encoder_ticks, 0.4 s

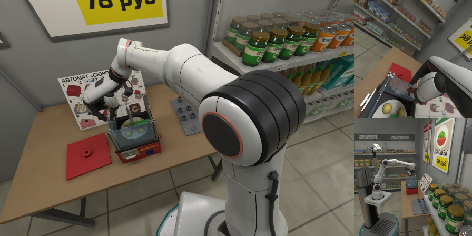R joints -47 18 90 24 71 -103, 360 537 239, -2 7 -100, -38 92 8, 0, tips 22 51 176, 23 79 178, 9 63 90, -14 60 80, -31 59 73. Torso joints 428. Base. Camera 16 173 722, 63 12 -77, 19 -98 0
1514,2251,3067,2319,2855,873,0,22,51,176,23,79,178,9,63,90,-14,60,80,-31,59,73,428,0,0,2048

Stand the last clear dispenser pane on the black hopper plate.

1514,2250,3057,2312,2863,878,2,22,49,176,23,83,178,9,63,101,-13,58,91,-30,56,82,428,0,0,2048
